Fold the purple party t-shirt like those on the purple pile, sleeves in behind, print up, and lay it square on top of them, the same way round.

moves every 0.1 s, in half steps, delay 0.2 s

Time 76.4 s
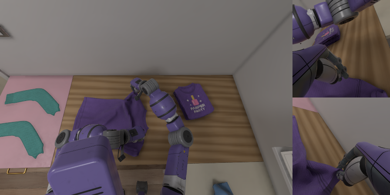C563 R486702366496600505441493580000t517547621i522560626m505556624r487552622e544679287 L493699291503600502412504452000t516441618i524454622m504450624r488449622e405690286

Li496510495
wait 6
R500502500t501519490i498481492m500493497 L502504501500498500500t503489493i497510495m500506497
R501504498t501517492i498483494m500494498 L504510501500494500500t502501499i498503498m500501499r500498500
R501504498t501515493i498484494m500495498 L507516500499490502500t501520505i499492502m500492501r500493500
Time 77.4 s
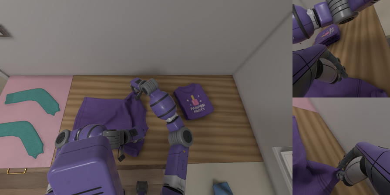C563 R486702366496600506441493580000t517547621i522560626m504556624r487552622e544679287 L493699291503600502413504452000t515441618i523453623m504450624r488449622e405690286

R503504500t501514494 L507518500499488502500t501520507i499492503m500495502r500496500
R502506497i498485494 L509520502500488500500t501525507i500488503m500491502r500492500
R502508497t500514494 L507524500500486500500t501521508i500490503m500493503r500497500
R502508497t500513494i498485495 L507528500500484500500t501527507i500486502m500488502r500492500
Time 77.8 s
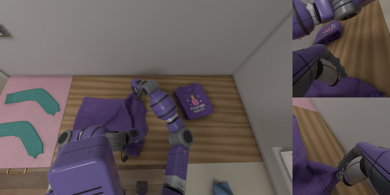C563 R487703365496600506441493580000t517546622i522560626m504556625r487552622e545680287 L494703291502600502417503445000t514444617i521452623m503449623r488443622e407692285

R502508497i499486495 L507530500500484500500t501522507i500490503m500492502r500500499
R502508497t501512495 L507532500499484502500t501527508i501485504m500490502r500495500
R504508498 L504532501499482502500t501524509i500488504m500492503r500501500
R504508498 L502532501500484500500t501529509i500483504m500489503r500495500
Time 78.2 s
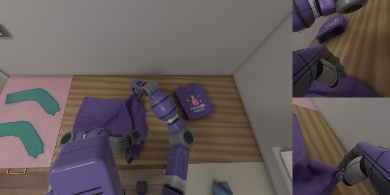C563 R487705365496600506441493580000t517546622i522560626m504556625r487552622e546681286 L496710291502600501424502435000t514444616i521451621m504448622r488439621e409696284

R502508497 L500532500500486500500t502531508i500482503m500483503r500490500
R502508497 L500530500500488500500i500481504m500484503
R502508497 L501530498500488500500t501532509i500479505r500493500
R502506497 L500528500502490501500t502530508i500479505m501489502
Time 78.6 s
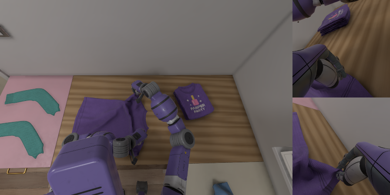C563 R488706364496600506441493580000t517546622i522560626m504556625r487552622e547682286 L496717291501600501432502427000t512449617i521450620m503438623r487429622e410700282

R502506497 L500526500502492501500t500512502i500491501r500499500
L500524500500496500500i500496500
R501504498 L500520500
L500512500
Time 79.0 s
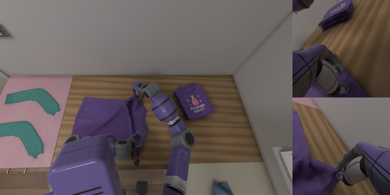C563 R489708364496600506441493580000t517546622i522560626m504556625r487552622e548683285 L496722291501600501436502423037t514479625i521427625m504428625r487427622e410703281

hold
Lt501500500
Lt501497500r500504500
Lt501490498i500504499m500502499r500506500
Lt502483496i499509498m500504499
Lt502479495i499511498m500506499
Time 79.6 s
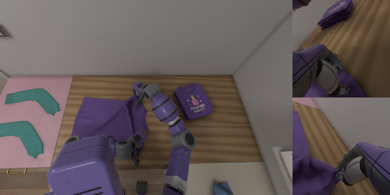C563 R489708363496600506441493580000t517546622i522560626m504556625r487552622e548684285 L496723291501600501436502423037t514479624i521427625m504427625r487429622e410704280

hold
Lt501491498i500506499m500505500r500502500
Lt501495499i500505499m500504500r500504500
Lt500496499i500505499m500504500r500504500
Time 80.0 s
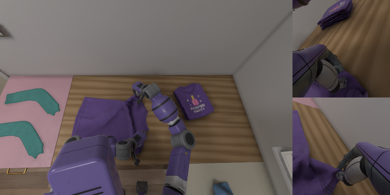C563 R489708363496600506441493580000t517546622i522560626m504556625r487552622e548684285 L496724291501600501436502423008t516459620i520438623m504433624r488433622e410704280

Lt500495499i500505499m500503500r500504500
Lm500503500r500503500
Lt500495498i500505499m500503500r500503500
Lt500494498i500506499m500503500r500503500
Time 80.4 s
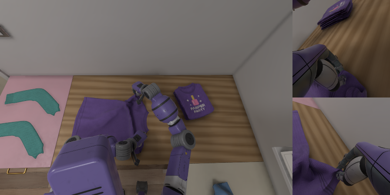C563 R489708363496600506441493580000t517546622i522560626m504556625r487552622e548684285 L496724291501600501436502423001t516456620i521441623m504439623r488439622e410704280

hold
Lt501493498m500502500r500502500
Li500507498m500503500r500502500
Lt501492497r500502500
hold
Lt500491497i499508498m500503499r500501500
Lr500501500
hold
Lt501490496i500509497m500504499r500502500
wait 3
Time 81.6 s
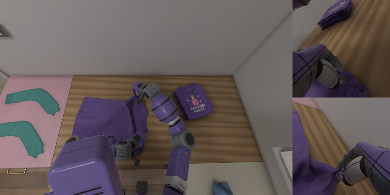C563 R489708363496600506441493580000t517546622i522560626m504556625r487552622e548684285 L496724291501600501436502423000t517456621i521441625m504442624r488445622e410704280

R498500499
hold
Lm500504499
hold
hold
Lt500489496i499510497
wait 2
L500502500t501488495r500501500
R502498501 L500496500m501504498e498492506
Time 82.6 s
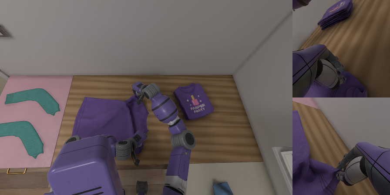C563 R489708363496600506441493580000t517546622i522560626m504556625r487552622e548684285 L496723291501600501436502423000t516456622i521442625m504442624r488445622e410704280

R502498504e502494501 L500490500500502500500
R502496504502500501500e504492501 L500482500i500511496r500501500
R502494504 L500474503501502498500m500504499
R505492504502500501500 L502470501501504498500
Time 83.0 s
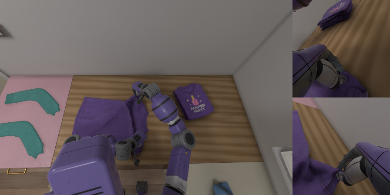C563 R489707364496600506441493580000t517546622i522560626m504556625r487552622e548683285 L496721291501600501436502423000t516456622i521441625m504442624r488446622e410702281

R504490505 L502466501
R504488505502500501500 L502462501501502498500
R505486504 L502460501501504498500m500504498
R506482505502500501500 L503456500
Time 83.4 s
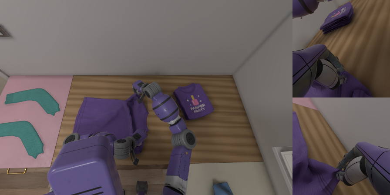C563 R490705365495600507441492580000t517546622i522560626m504556625r487552622e548682285 L496714291502600502434503425000t517456622i521442625m504443625r488446622e411699283

R506480505503500502500 L503454500500502500500e505456519
R505478504 L502452501502502501500e497440523
R506476502502500501500 L502452501500504500500e501448518
R506472502502500501500 L503452502e502452514
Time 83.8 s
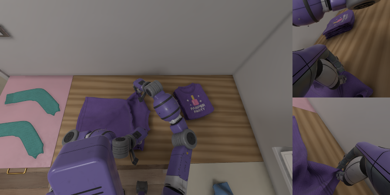C563 R491701366494599509441489580000t517546622i522560626m504556625r487552622e549680286 L497704291503600503432504426000t517456622i521442625m504443624r488446622e412689287

R508470503 L503450502500502500500e499444514
R508468503502500501500 L504450501501502498500e501448511
R506470502 L504452501501504498500e501450508
R508468503502500501500 L504454501e498446506
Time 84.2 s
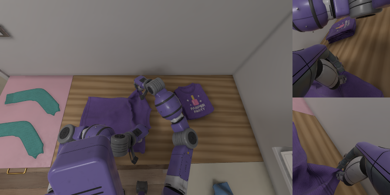C563 R492695366493599509441488580000t517546622i522560626m504556625r487552622e549677286 L497694292503600503431504428000t517456622i521442625m504443624r488446622e413679290

R506470502502500501500 L503458502500502500500e499454504
R507470500502500501500 L503460502e503462502
R506474499 L504466501500502500500e502464501
R504476501502500501500 L503470500e497464500
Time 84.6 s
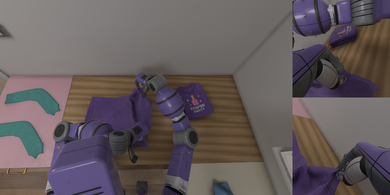C563 R494688367492599511441487580000t517546622i522560626m504556625r487552622e549674286 L498684292503600503430505429000t517456622i521442625m504443624r488446622e413668291

R503484500 L502478501e497472500
R503490500 L502488501e497486500
Le496494499
hold
